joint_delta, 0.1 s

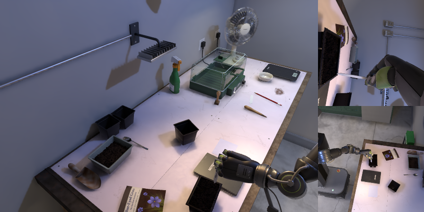R joints 144 17 41 123 -143 -65 76, 542 -14 169, 68 -50 -54, 71 62 32, 0, tips 16 42 113, 21 53 110, 6 50 62, -12 48 56, -26 45 52. Torso joints 699. Camera 399 502 759, 49 -65 -58, -80 -60 0

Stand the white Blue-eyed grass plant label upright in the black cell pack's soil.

R496481505495504486497500t502509498i501494498m500500500r500500500l500500500
